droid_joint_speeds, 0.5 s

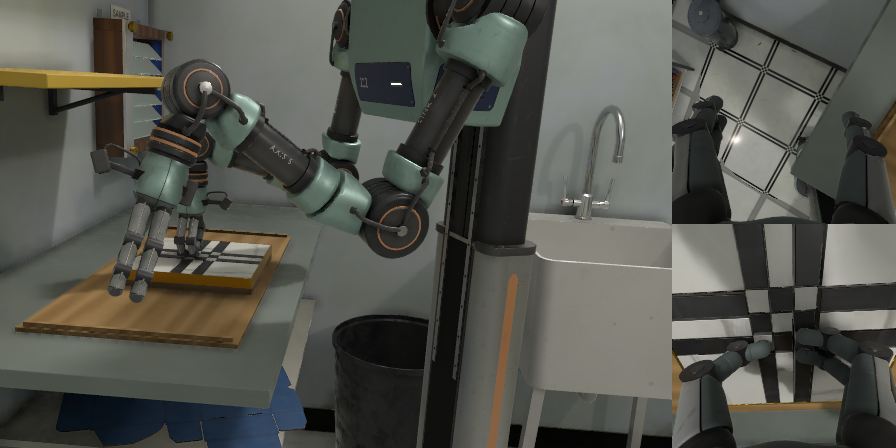R joints -2 13 110 13 -107 -63, 399 -290 42, 0 0 -100, 38 92 0, 25, tips 0 -22 130, 12 20 131, -12 20 131. L joints 16 -7 110 -17 -104 83, 546 243 175, 36 16 -92, 3 -99 -16, 126, tips 0 75 145, 12 -74 147, -12 -74 147. Torso joints 797. Base. Camera 562 973 410, -35 -91 -22, -94 34 6

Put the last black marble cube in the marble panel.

[0.00, 0.13, 0.12, 0.15, -0.10, 0.08, 0.66, 0.000, -0.024, 0.000, 0.000, 0.025, 0.000, 0.000, 0.026, 0.000, 0.00, 0.00, 0.00, 0.00, 0.00, 0.00, 0.00, 0.000, 0.000, 0.000, 0.000, 0.000, 0.000, 0.000, 0.000, 0.000, 0.000, 0.000, 0.000, 0.000]
